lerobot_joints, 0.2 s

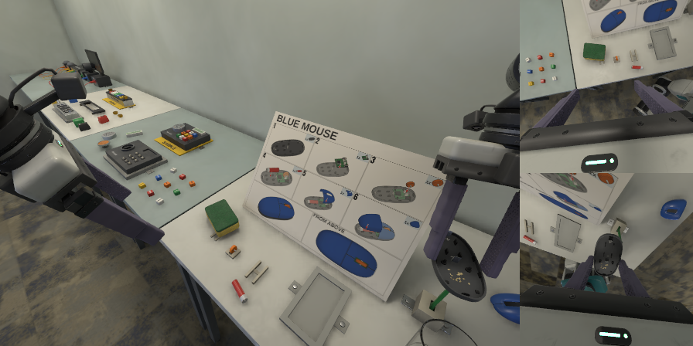R joints 103 60 -85 102 -61 112 71, 357 -283 1039, -33 12 -94, -37 -93 1, 59. L joints 64 59 -32 125 -89 102 16, 416 223 1054, 31 -29 -91, -68 -73 0, 128. Torso joints 344. Base. Camera 157 3 1329, 81 3 -59, 3 -100 0
{"right_j1.pos": 102.6, "right_j2.pos": 60.2, "right_j3.pos": -85.5, "right_j4.pos": 102.1, "right_j5.pos": -60.6, "right_j6.pos": 111.8, "right_j7.pos": 71.4, "right_grip.pos": 46, "left_j1.pos": 63.9, "left_j2.pos": 59.2, "left_j3.pos": -32.1, "left_j4.pos": 125.4, "left_j5.pos": -88.5, "left_j6.pos": 102.2, "left_j7.pos": 16.2, "left_grip.pos": 100, "t1.pos": 343.7, "forward.pos": 0.0, "left.pos": 0.0, "turn_left.pos": 0.0}

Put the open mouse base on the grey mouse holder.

{"right_j1.pos": 100.5, "right_j2.pos": 51.4, "right_j3.pos": -88.9, "right_j4.pos": 104.7, "right_j5.pos": -62.5, "right_j6.pos": 107.3, "right_j7.pos": 63.8, "right_grip.pos": 43, "left_j1.pos": 63.9, "left_j2.pos": 59.2, "left_j3.pos": -32.1, "left_j4.pos": 125.4, "left_j5.pos": -88.5, "left_j6.pos": 102.2, "left_j7.pos": 16.1, "left_grip.pos": 100, "t1.pos": 343.9, "forward.pos": 0.0, "left.pos": 0.1, "turn_left.pos": 0.0}
